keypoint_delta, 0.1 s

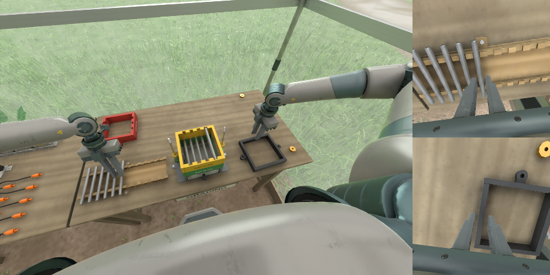R 268 600 434, 1 100 0, 30 0 -96, 28. L -394 600 216, 9 94 -33, 97 0 25, 19. Base. Camera 658, 0 82 57, 100 0 0

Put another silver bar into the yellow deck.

R501500500499501501499501501 L499527500500500500500500500 B500500500
